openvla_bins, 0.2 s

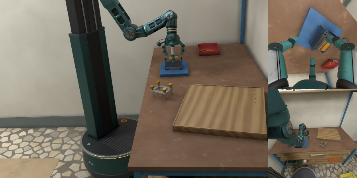R 250 -210 1923, 16 76 63, 12 -65 75, 91, tips 0 -54 153, 46 27 153, -47 27 153. Base. Camera 774, -10 -90 -42

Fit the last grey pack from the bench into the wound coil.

149 113 140 139 155 121 201 128 123 128 132 130 128 124 131 128 128 128 128
